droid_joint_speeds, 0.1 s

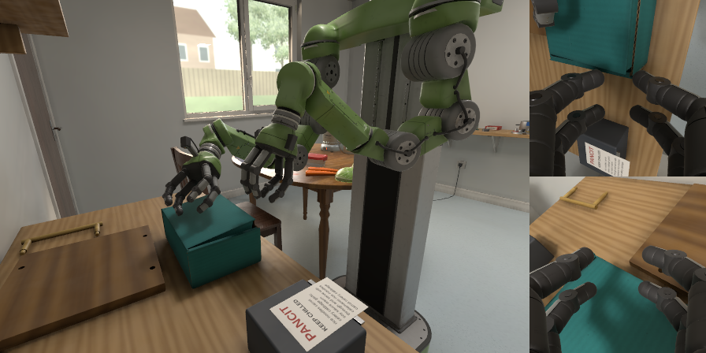R joints -6 9 24 85 61 -80 90, 667 8 144, 61 63 -48, 61 -76 -23, 42, tips 19 -29 147, 18 30 147, -18 28 147, -18 -29 147. L joints -18 -23 78 75 41 -134 66, 523 91 164, 43 1 -90, -90 -3 -43, 24, tips 19 20 146, 18 -20 147, -18 -20 146, -18 20 147. Torso joints 659. Base. Camera 785 536 352, -50 -82 -28, -85 53 -4

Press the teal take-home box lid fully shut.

[-0.07, -0.04, 0.22, 0.24, -0.11, -0.80, 1.22, 0.85, 0.000, 0.052, 0.000, 0.000, -0.037, 0.000, 0.000, -0.039, 0.000, 0.000, 0.038, 0.000, 0.69, 0.06, 0.03, 0.05, 0.35, -0.01, -0.54, 0.81, 0.000, 0.000, 0.000, 0.000, 0.000, 0.000, 0.000, 0.000, 0.000, 0.000, 0.000, 0.000, -0.038, 0.000, 0.000, 0.00]
